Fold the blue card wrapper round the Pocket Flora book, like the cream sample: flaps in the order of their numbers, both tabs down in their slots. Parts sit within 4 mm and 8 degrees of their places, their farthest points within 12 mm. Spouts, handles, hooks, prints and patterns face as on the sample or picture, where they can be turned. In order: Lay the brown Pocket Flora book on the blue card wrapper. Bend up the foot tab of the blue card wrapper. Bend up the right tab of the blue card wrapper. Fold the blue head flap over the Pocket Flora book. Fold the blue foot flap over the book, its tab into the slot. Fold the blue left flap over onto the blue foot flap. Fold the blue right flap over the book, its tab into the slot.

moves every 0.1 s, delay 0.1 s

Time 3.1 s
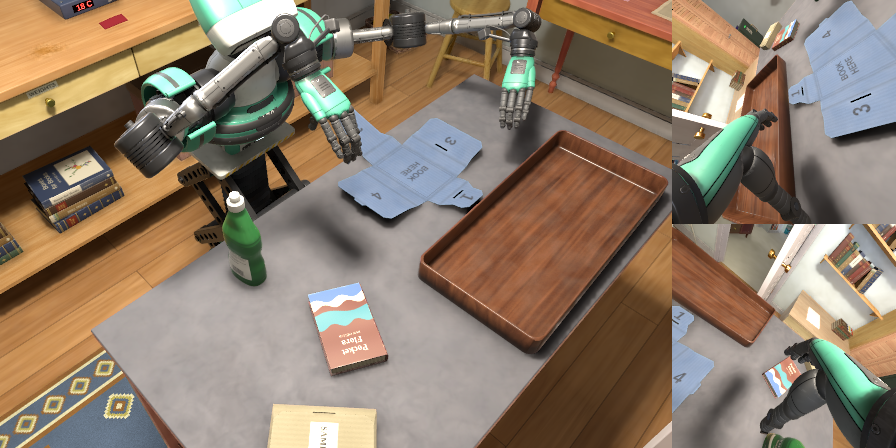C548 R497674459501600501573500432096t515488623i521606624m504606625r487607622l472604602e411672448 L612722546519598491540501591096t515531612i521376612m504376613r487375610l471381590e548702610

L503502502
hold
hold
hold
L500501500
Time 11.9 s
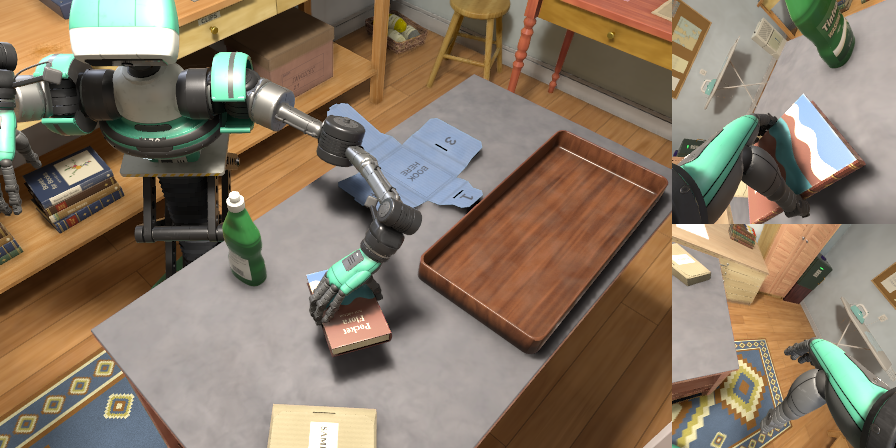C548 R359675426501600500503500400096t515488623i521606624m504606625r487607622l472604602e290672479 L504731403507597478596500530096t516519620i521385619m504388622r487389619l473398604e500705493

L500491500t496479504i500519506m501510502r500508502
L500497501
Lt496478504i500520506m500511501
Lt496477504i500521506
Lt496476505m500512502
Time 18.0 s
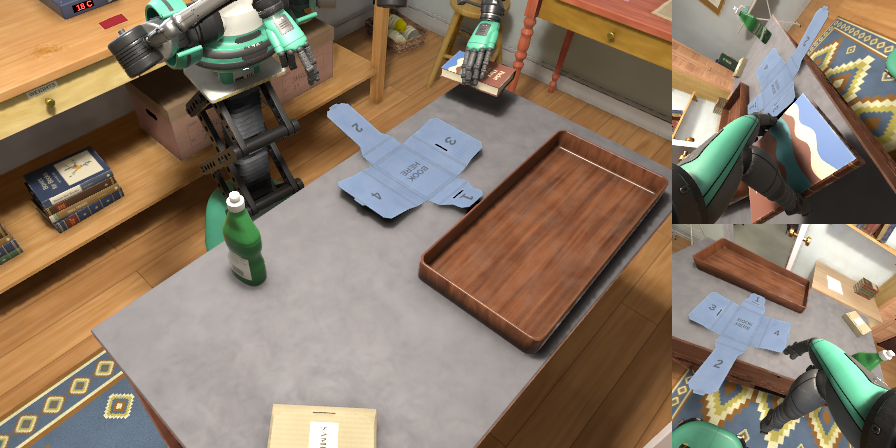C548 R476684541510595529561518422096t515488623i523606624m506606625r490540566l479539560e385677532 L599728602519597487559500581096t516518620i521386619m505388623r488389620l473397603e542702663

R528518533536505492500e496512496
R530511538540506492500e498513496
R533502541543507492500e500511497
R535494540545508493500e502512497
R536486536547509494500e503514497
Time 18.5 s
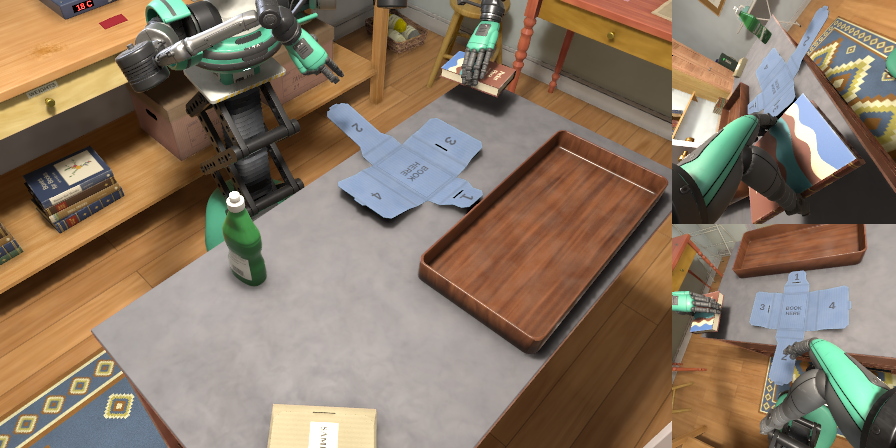C548 R492690561527555579559556442096t515488623i523606624m506606625r490540566l479539560e388685529 L599728602519597487559500581096t516518620i521386619m505388623r488389620l473397603e542702663

R536480530550511495500e505512498
R537478519553514498500e504514498
R538477507555516501500e506513499
R540483493557518505500e506516499
R542491479559520509500e507515500
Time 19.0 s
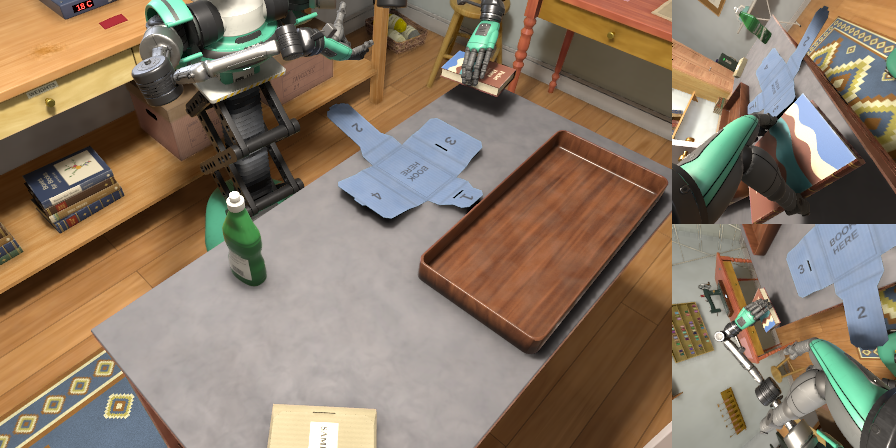C548 R512677574547472584557582495096t515488623i523606624m506606625r490540566l479539560e395694528 L599728602519597487559500581096t516518620i521386619m505388623r488389620l473397603e542702663

R542506466561522513500e505517500
R541523457562524517500e506517501
R537544452562525520500e505517501 Lt495468504i501526507m500519503
R531563452560526523500e505517502
R523584457558527527500e505518503
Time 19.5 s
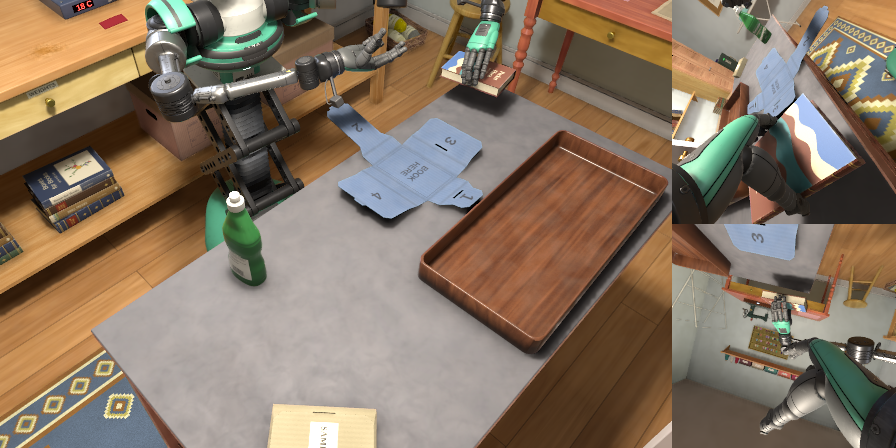C548 R533682553578438499551562560096t515488623i523606624m506606625r490540566l479539560e402706530 L599728602519597487559500581096t516518620i521386619m505388623r488389620l473397603e542702663

R513594465555528529500e506518504
R504595475549528531500e508515505
R499579484539525530500e511508505
R498553491527519527500e514499505
R500528496518511524500e515492505
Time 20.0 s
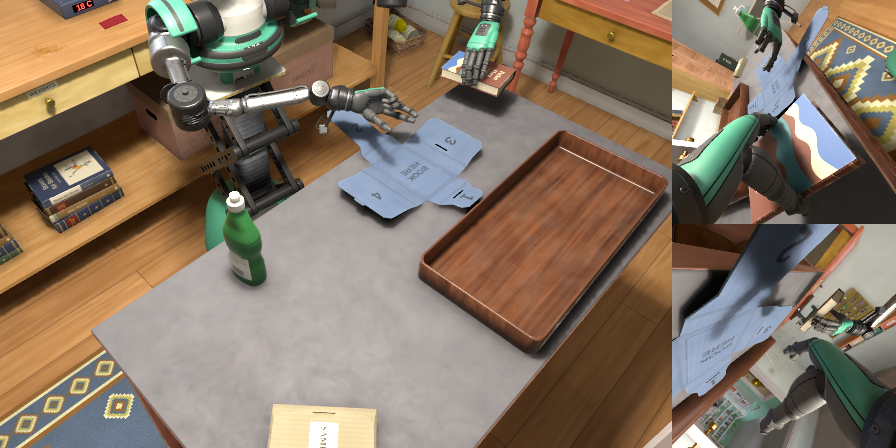C548 R538725535575507434563526574096t515488623i523606624m506606625r490540566l479539560e409715533 L599728602519597487559499581096t516518620i522387619m505388623r488389620l473397603e542702663

R502509500514506521500e515486505
R501503503515504520500e515484506
R497504505518504520500
R493504507523506520500
R488506509527509521500
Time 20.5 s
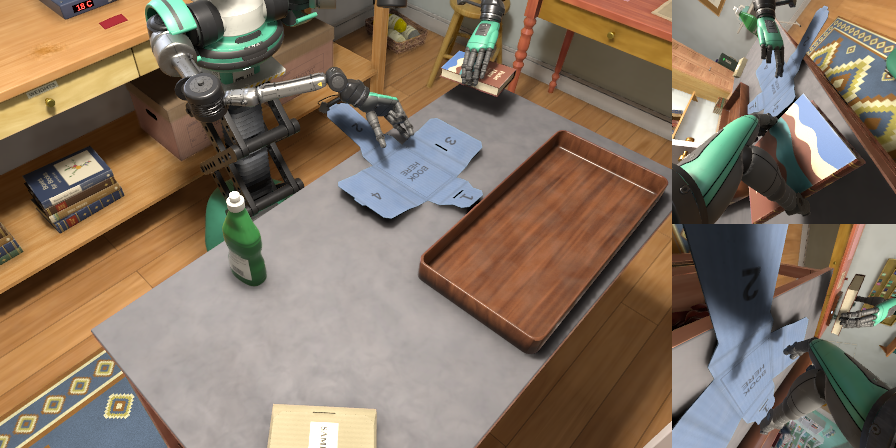C548 R536738536548559435563528572096t515488623i523606624m506606625r490540566l479539560e419710537 L599728602519597487559500581096t516518620i522387619m505388623r488389620l473397603e542702663

R485506511530511521500
R483503514530511521500
R483499517529509520500e506491503
R484494518527507518500e504489501
R486492517525505516500
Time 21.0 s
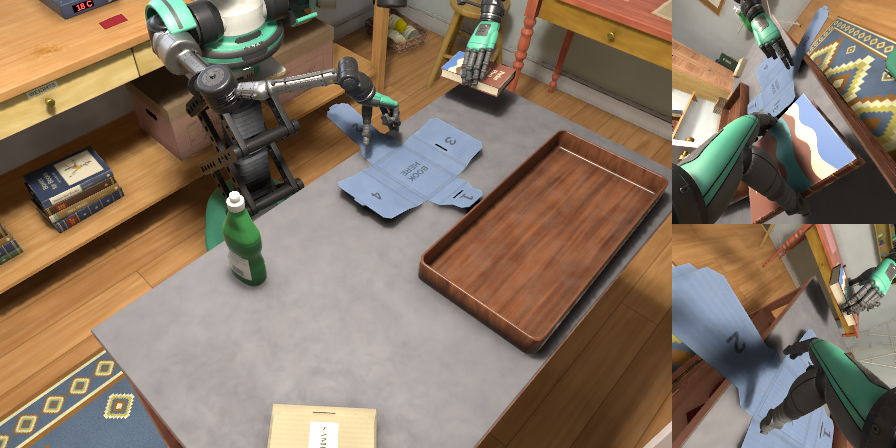C548 R525741546511595472568513572096t515488623i523606624m506606625r490540566l479539560e427708543 L599728602519597487559500581096t516518620i522387619m505388623r488389620l473397603e542702663

R488490515522503514500 Lt494468504r500518504
R490489513518502512500
R493490510515501510500
R496491507512500508500
R498493504508500505500
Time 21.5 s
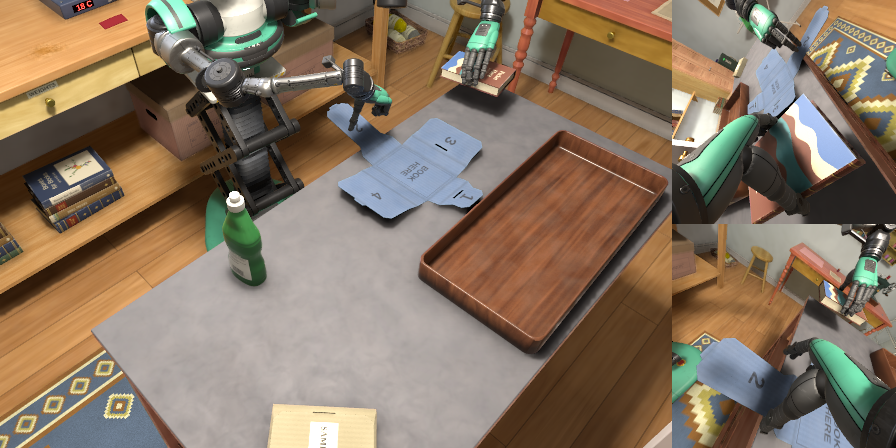C548 R517735556487599509570502571096t515488623i523606624m506606625r490540566l479539560e432706546 L599728602519597487559500581096t516518620i522387619m504388623r488389620l473397603e542702663

R501496501505500503500
hold
hold
hold
R503501497
hold
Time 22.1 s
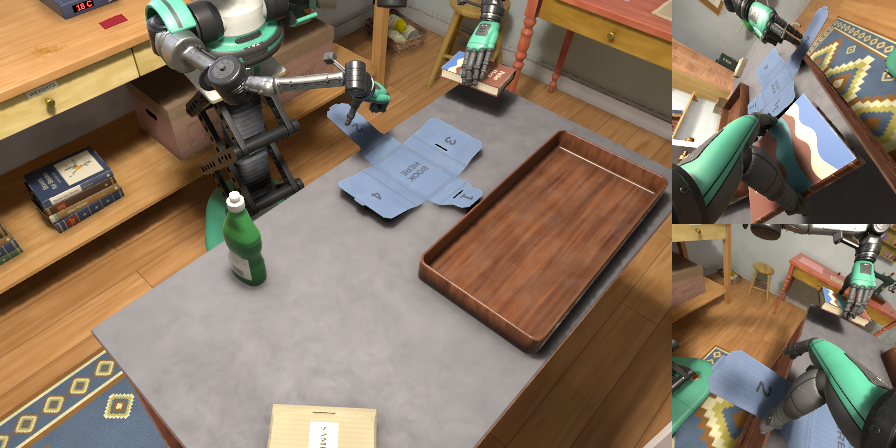C548 R515733558482597518570500572096t515488623i523606624m506606625r490540566l479539560e433705548 L599728602519597487559500581096t516518620i522387619m504388623r488389620l473397603e542702663

R503507497
R503515497
R503525496e487509488
R503531495t500502500i500495501m500498500e486512489
R503529496t500507501i500492501m500493500
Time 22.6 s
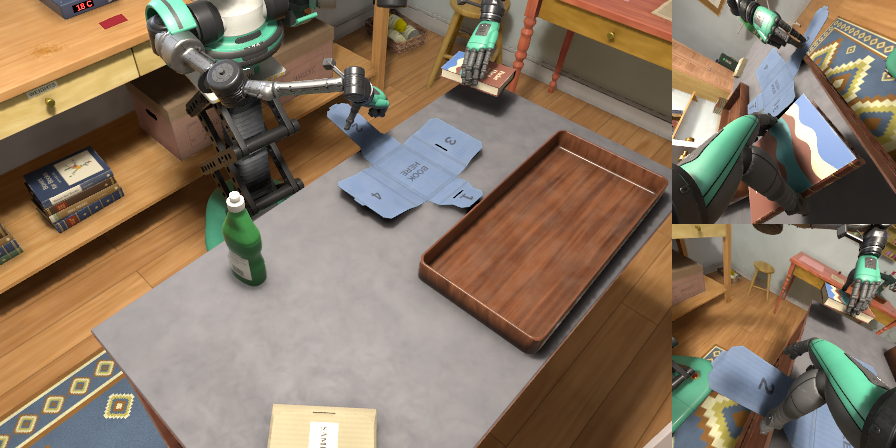C548 R515738558482597517570500572096t515488623i523606624m506606625r490540566l479539560e432708547 L599728602519597487559500581096t516518620i522387619m504388623r488389620l473397603e542702663

R503524497t500512501i500493501m500488500
R503515497t500507501i501495500m500495500
R503507497t500504500i501496500m500495500
R504502497t500502501i500499500m500498500
Rt500511502i499495501m500493500r500500498l500501498
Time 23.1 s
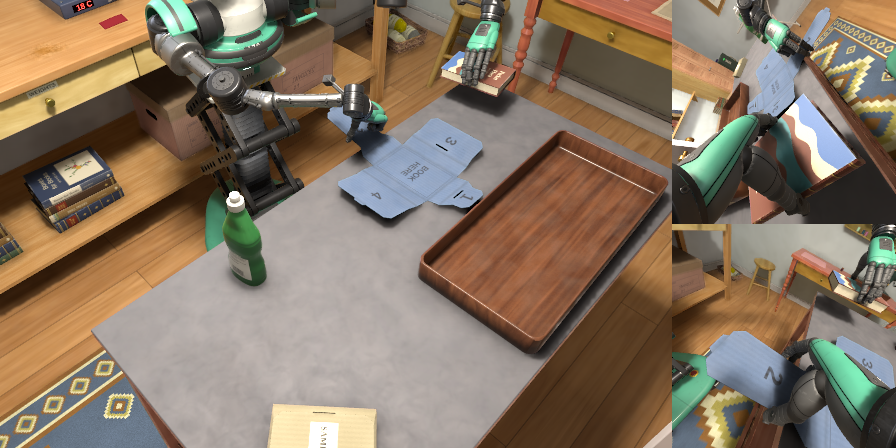C548 R514748558482597518570500571084t515498624i524596625m506597625r490540566l479539560e431713547 L599728602519597487559500581096t516518620i522387619m504388623r488389620l473397603e542702663

Rt501521502i499491502m500490500r500500497l501500497
Rt501523501i499489502m500489500r500500497l501500497
Ri500488501m500488499r500500497l501500497
R504501499r500500497
R506501506500501501500t500522500m500490499r500500497l500500498
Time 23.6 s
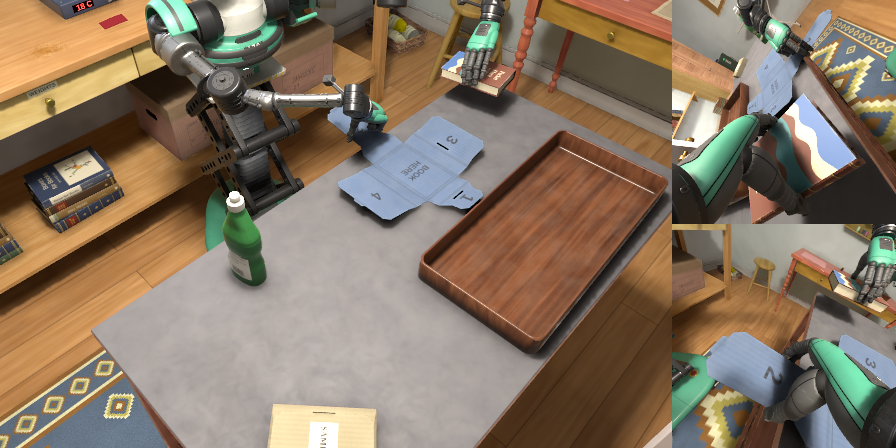C548 R515748558482597517570500571079t515501625i523595626m506594626r490540563l479539556e431713547 L599728602519597487559500581096t516518620i522387619m504388623r488389620l473397603e542702663

R509501515500502501500r500500497l500500498
R511501523500502500500
R513501529501503500500t501522500r500501497l500501498 Lt493467504m501519502r501518504
R514501531501504500500
R514501532500504500500
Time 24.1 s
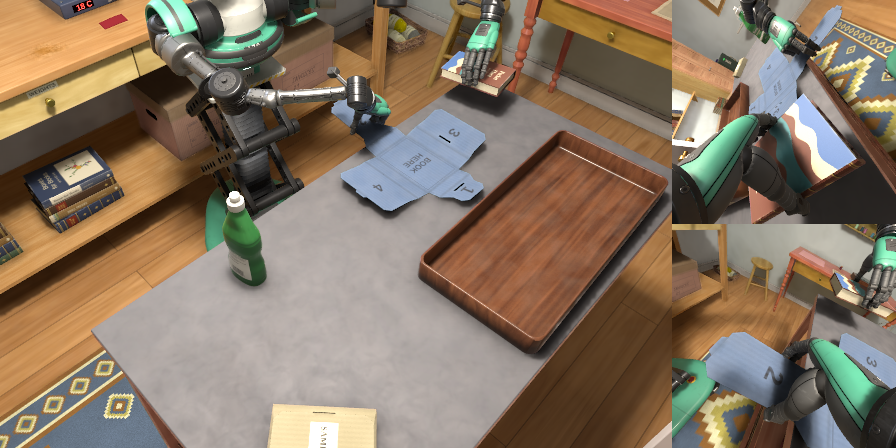C548 R517748566482597518572501570078t515500625i524594626m506593625r490540559l479539553e432714548 L599728602519597487559500581096t516518620i522387619m504388623r488389620l473397603e542702663

R513501528500503499500i499489501m500491500r500501499l500501499
R511501523500502499500e498498497
R508501513
R505501504500501500500r499501499l500501499
hold
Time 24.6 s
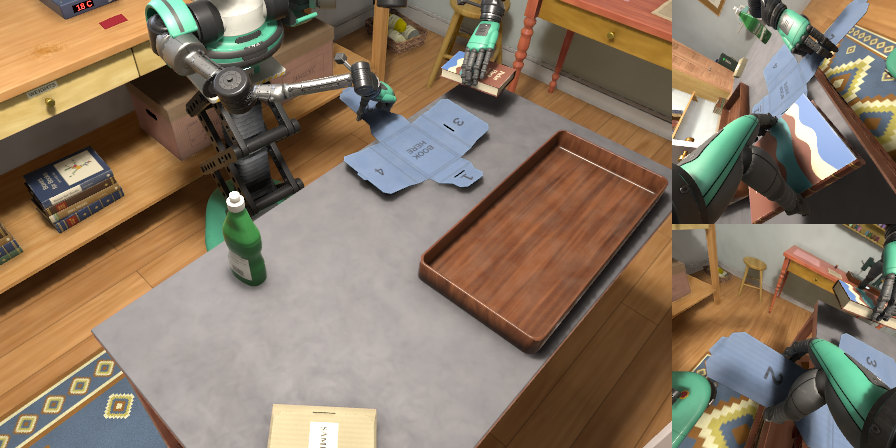C548 R522748581483597519575500566078t515501625i524594626m506593625r490541557l478541551e434715550 L599728602519597487559500581096t516518620i522387619m505388623r488389620l473397603e542702663

hold
hold
hold
R503501498
R504501497
R505501497
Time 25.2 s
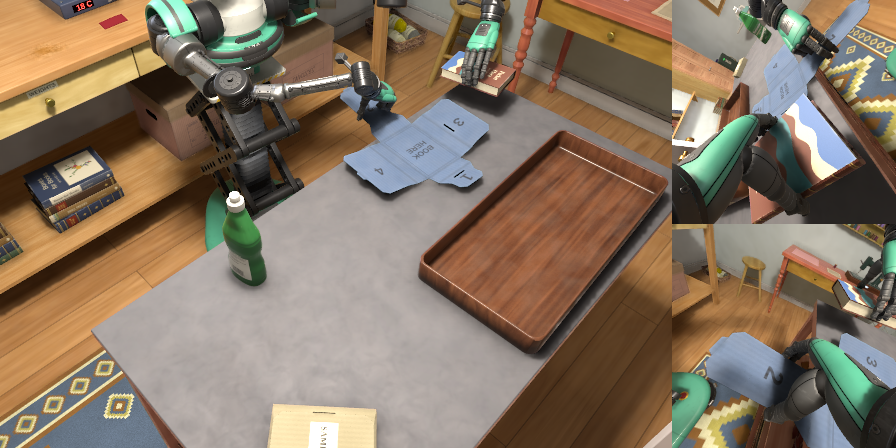C548 R523748581483597519576500565078t515501625i524594626m506593625r490542556l478542551e434715550 L599728602519597487559500581096t516518620i522387619m505388623r488389620l473397603e542702663

R504501497
hold
hold
Rt501512501i500494501m500495500r500501500
Rt500501500i500499500m500499500r500501500
Rt500499500i500501500m500501500r500499500
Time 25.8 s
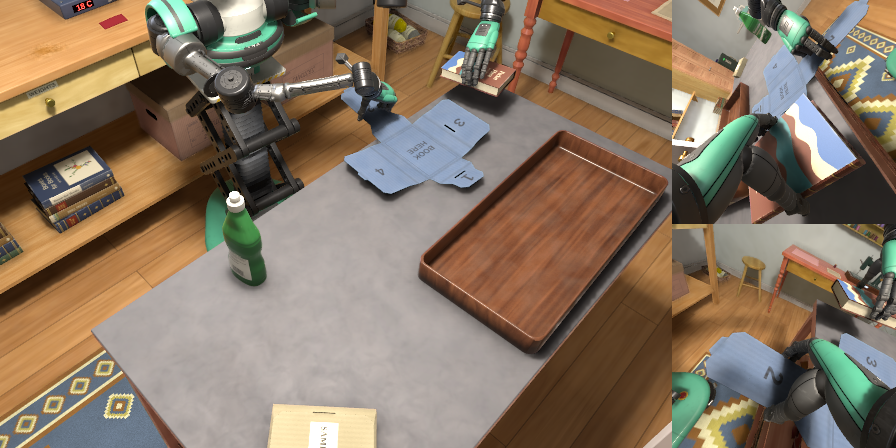C548 R523748581483597519576500565079t515500625i524595626m506593626r490542556l478542551e435715551 L599728602519597487559500581096t516518620i522387619m505388623r488389620l473397603e542702663

Rt500499500i500502500m500501500r500499500
Rt500499500i500502500m500502500
Rt500498500i500503500m500502500
Rt500492499i500506500m500511500r500499502l500499501
Rt500492499i500507499r500499506l501498505
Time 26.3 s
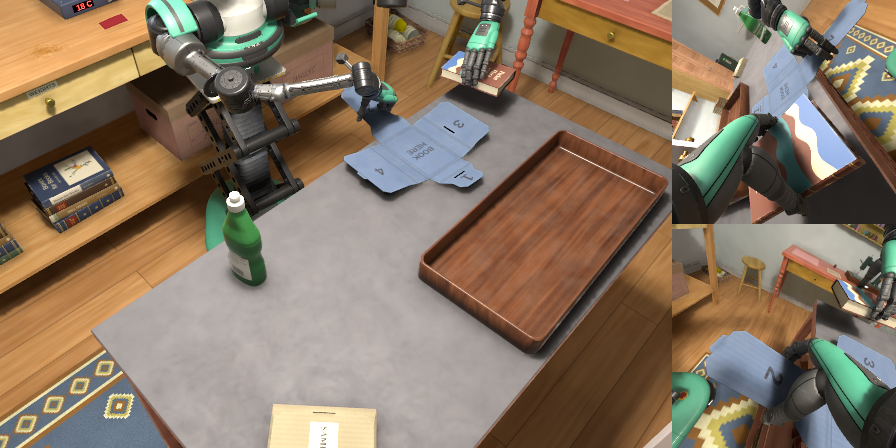C548 R523749581483597519576500565086t515496625i524599626m506597626r490541556l478542551e435715551 L599728602519597487559500581096t516518620i522387619m505388623r488389620l473397603e542702663

Rt500494499i500505499r500499505l500499504
Rt500497499i500503499l501498504
Rr500500502l501499504
Rr500500502l501499504 Lt494468504i501527507
Rr500500502
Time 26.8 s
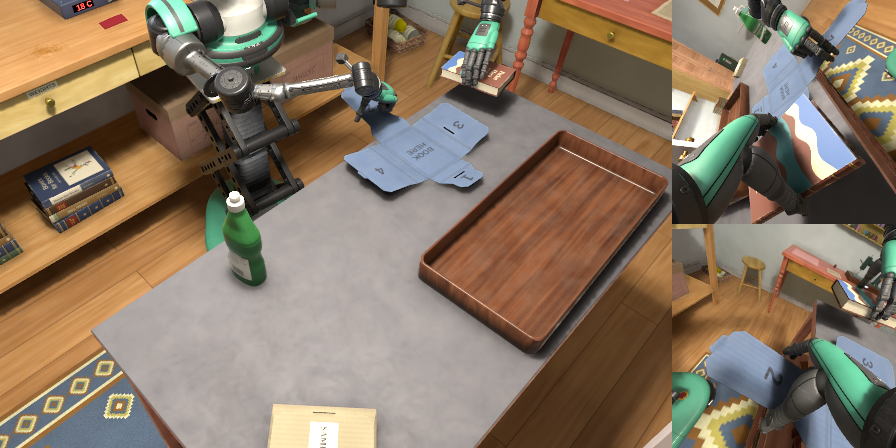C548 R523748581483597519576500565096t515488623i524604625m506606626r490540562l479539557e435715551 L599728602519597487559500581096t516518620i522387619m505388623r488389620l473397603e542702663

Rr500500502
Rr500500502l500500501
Rr500500502
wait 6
R503499498
R503496498
R503489498
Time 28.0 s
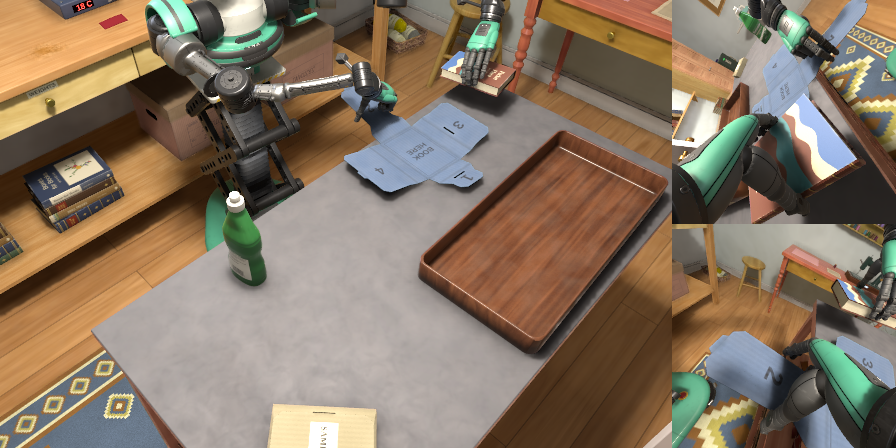C548 R523748581483597519576500565096t515488623i524604625m506606626r490540566l478539560e435715551 L599728602519597487559500581096t516518620i522387619m505388623r489389620l473397603e542702663

R502479499
R502470499t500510502i500495501m500495500
R501464500500502500500t500515502i500490501m500490500
R499469502499506499500t500515501i500490500m500489500
R496481504498512497500t500510500m500489500e477489477
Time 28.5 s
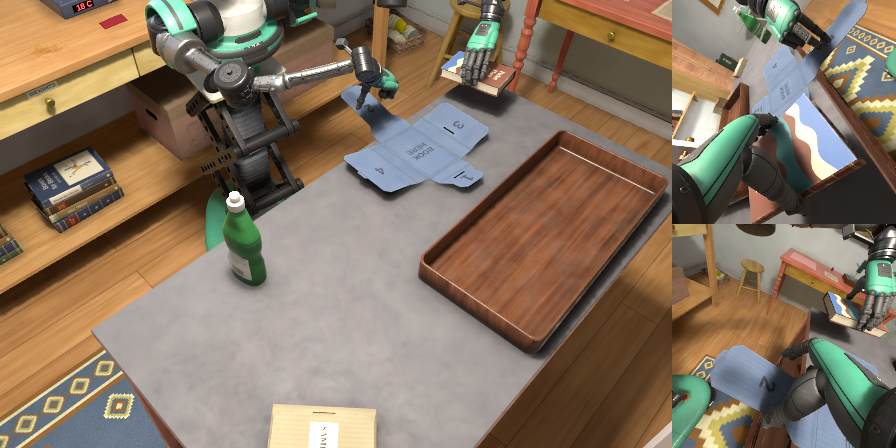C548 R523736581484597519577500564088t515496625i524598627m506601626r490540566l478539560e435709550 L599728602519597487559500581096t516518620i522387619m505388623r489389620l473397603e542702663

R493493506497516496500t500509500i500493499m500488500
R492498508498517496500t500511500i500490500m500488500
R492499509498518496500t500512500i500489500m500488500
R493500510497518496500t500509500i500489500m500488500
R493500510497518496500t500508500i500489500m500489500
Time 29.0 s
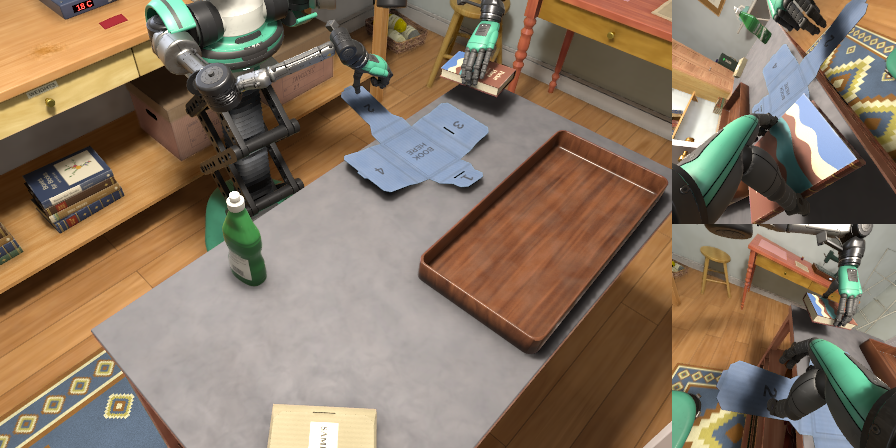C548 R520730585494598517590498544057t515512625i524585626m506584626r490540566l478539560e425707541 L599728601519597487559500581096t516518620i522387619m505388623r489389620l473397603e542702663

R492499509497518495500t500503499i500497499m500497499 L504500497
R492499509497518495500t500499500i500498500m500498500 L499501491500501500500
R492499509497518496500t500499500i500499500 L490503480500502500500
R493500509497518496500t501508498i499494499m500495499r500500499l500500499 L482506470500503500500
R493499509497518496500t500502500i500498500m500498500r500500501l501500500e500480501 L476507463500504500500
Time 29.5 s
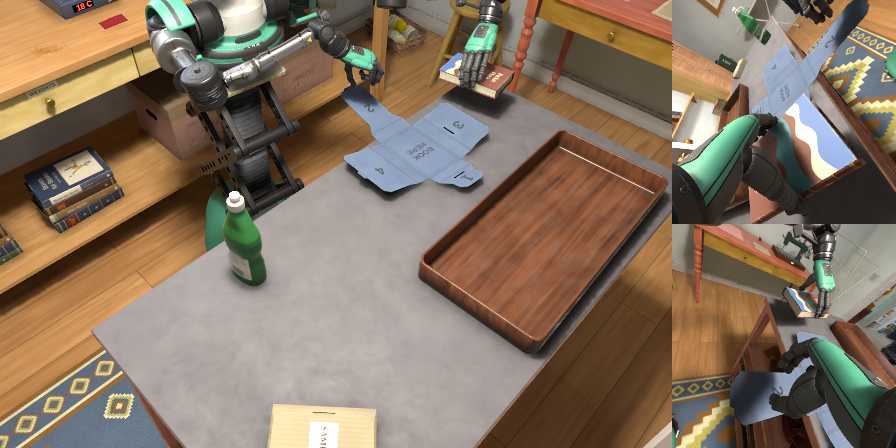C548 R516730590508599510599491509040t515519625i524574626m506573625r490540566l478539560e419702536 L597728598518597487560499580096t516518620i522387619m505388623r489389620l473397603e542703663

R493500509497518496500t500505500i500498500m500498500r500501500 L472508458500505500500
R493499510497519496500t501510498i500495499m500495499r500501498l500501498 L471508457500505500500t495468504i500528507
R493500510497519496500t500499500i500499500m500501500r500500501l500501500 L471508457500505501500
R493500509497518496500i500501500r500499501l500500501 L472508458499505501500e500503499
R493500509497518497500i500503501m500503501l500499501 L472509457499505500500e500501497
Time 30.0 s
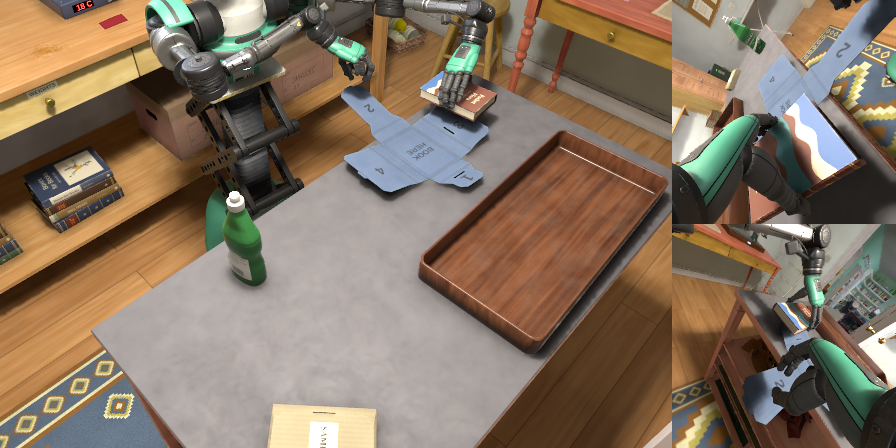C548 R512729595518598499596482477024t516529623i523568625m506568624r490541565l479540558e421696538 L581732578517598486566499575096t516518620i522387619m505388623r489389620l473397603e541707657

R493499510497518497500 L472508457499505500500
R493500510496519496500 L472508457500505500500
R493500509496519496500 L472508457500505500500
R493500510497518496500e524479528 L474508458499505500500
R493500510497518496500e522468532 L477507462499504500500
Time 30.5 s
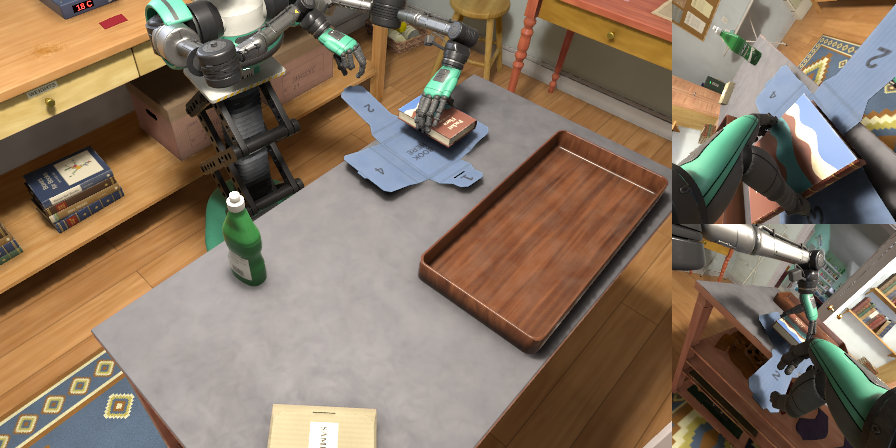C548 R508728599523597487583474451034t515522624i523571626m506571625r490540566l478539559e430691546 L566737559516598485572499569096t516518620i522387619m505388623r489389620l473397603e538709644

R494501509497517497500e519464535 L484505471500503500500
R495501508497516497500e517469535 L493502483
R497500506498512498500e513479528 L500499491
R499501503499506499500e508488518
R500502500
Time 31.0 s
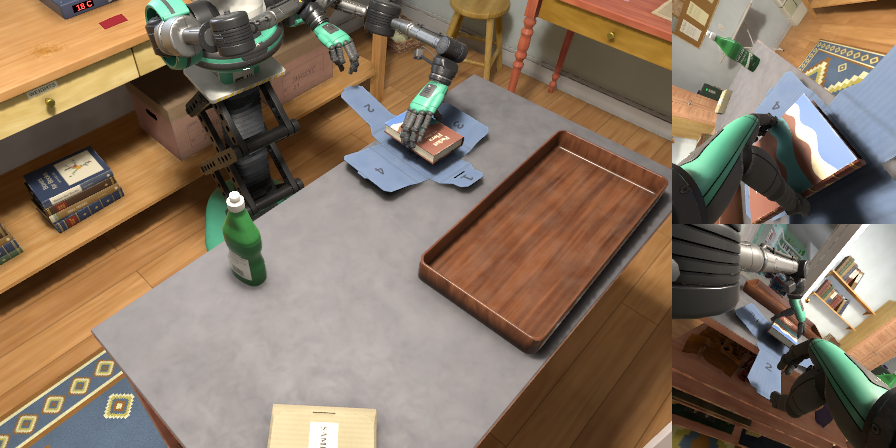C548 R505727604524594474561465429034t515522624i523571626m506571625r490540566l478539559e437679559 L556739546515597484576499565096t516518620i522387619m505388623r489389620l473397603e533708635

hold
hold
hold
hold
R501501501 L504500496
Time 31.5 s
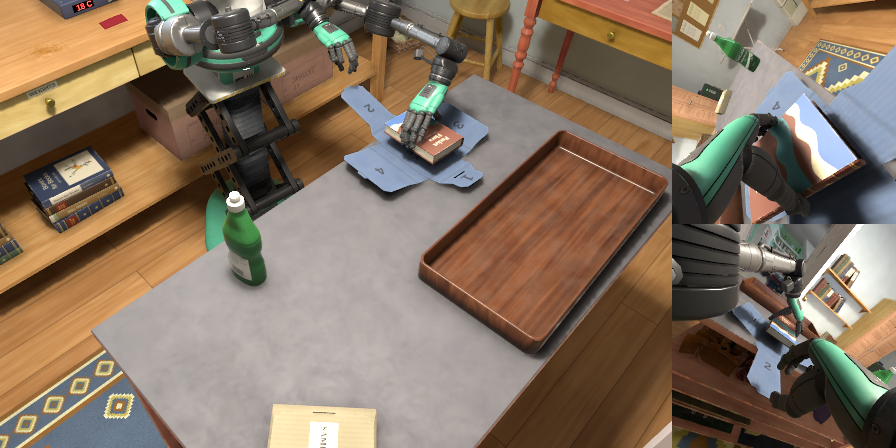C548 R504727604523594474560465428034t515522624i523571626m506571625r490540566l478539559e438678559 L556739545515597484576499565096t516518620i522387619m505388623r489389620l473397603e533709635

hold
L504500496
hold
hold
R501509498499500499500 L503507497
R502517497498500499500 L503516497t495471504i499526507m500517502r500517504
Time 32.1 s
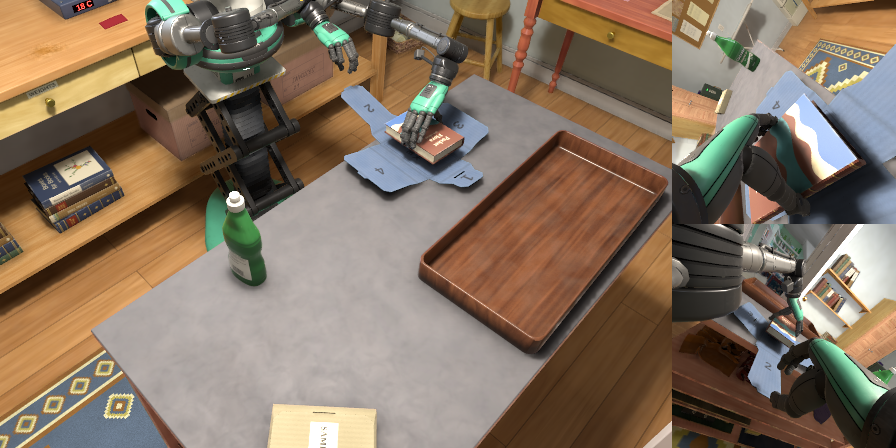C548 R504727605524593473560464428034t515522624i523571626m506571625r490540566l478539559e438678559 L556739545515597483576499565096t516518620i522387619m505388623r489389620l473397603e533708634

R503521496 L503524498500501500500t495474504i499525507
R504520495499500499500 L503525498t495475504i500524507m500516502
R505521494e507511503 L503521497t494477504r501516504
R506522493t500503500i500497500m500497500e507517502 L503516497
R506519494t500505500i500495500m500495500e506519500 L503511497t494478504i500524507m500515502
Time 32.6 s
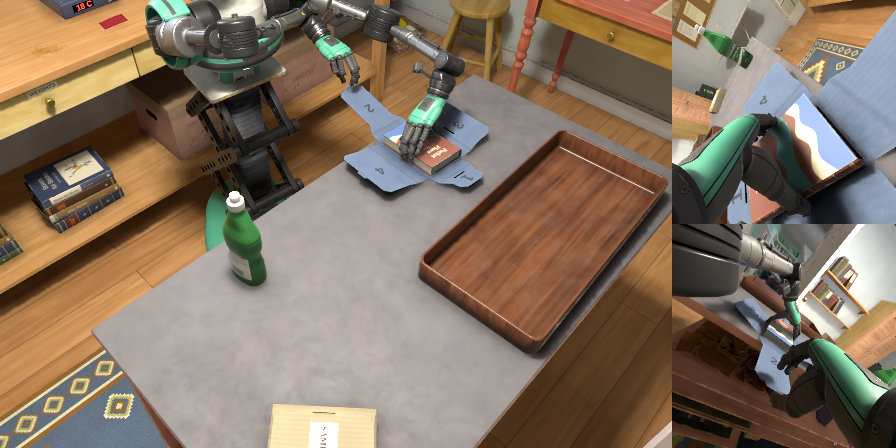C548 R506737602525592471559462429034t515522624i523571626m506571625r490540566l478539559e440682559 L556750546515597483576499565096t516519620i522387620m505389623r488389620l473397603e533714636

R505515495i500494500m500495500e505515501 L504509497t494478504i500523507
Rt500504500i500494500m500495500e504505504 Lm500514502r501515504
Rt500504500i500494500m500495500 Lt495478504r501514504
Ri500494500m500495500
Rt500504500i500494500m500494500
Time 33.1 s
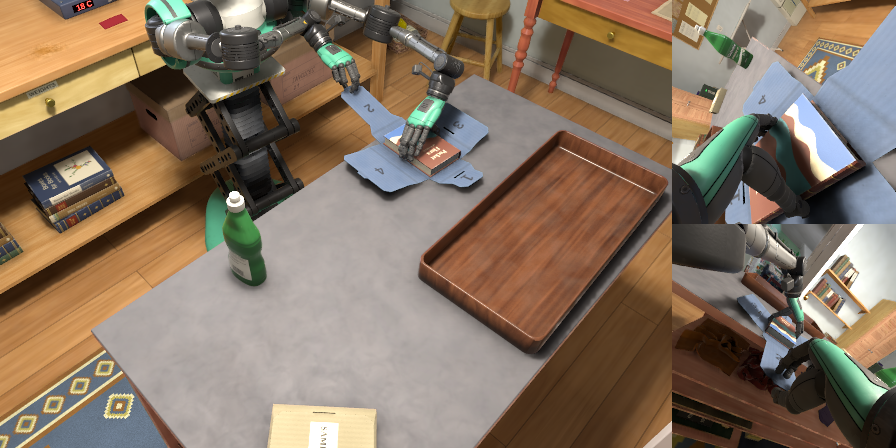C548 R507742601525592471559462429020t515528624i523563626m506564626r490540566l478539559e440689558 L556751546515597482576500565096t515519620i521386620m505389623r488390621l473397603e533714636

R502501498502500501500t500504500i500495500m500494500
R502500498504500503500t500501500m500498500
R503499497507500506500t501511497i499495498m500495497r500501499l501500499
R503498497510500509500t502524491i498490495m499490494r500500497l501500497
R503497497512500510500t503532485i497486493m499485492
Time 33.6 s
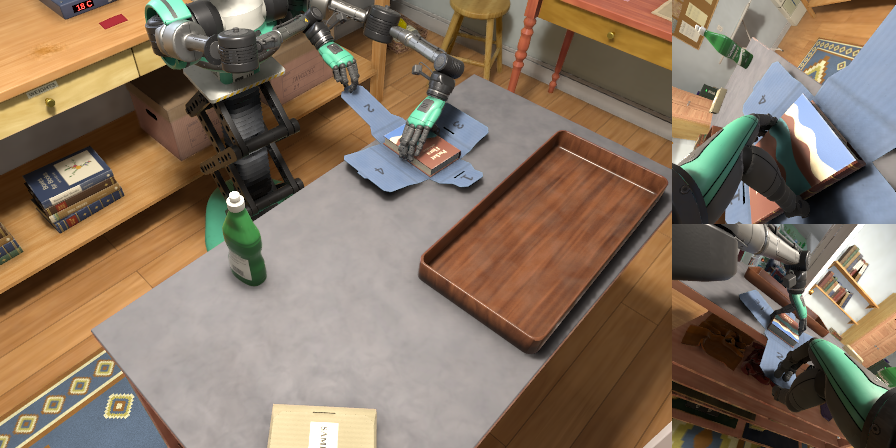C548 R507741601521595476561468427011t515531624i523556625m506559626r490540566l479539559e439690556 L556751546515597482576500565096t515519620i521386620m505389623r488390621l473397603e533715636

R504497496512500510500t503526487r500500497l501500497
R504498496511500510500t503524489i498488495m499490496r500500497l501501497e498498498
R504499496511500510500t502518492i499491496m499493496r500500498l500500498e499492501
R504499496510500509500t501506498i500497499m500498499r500500501l500500501e498487501
R505500495508500507500t500500499i500501500m501501500e498484502
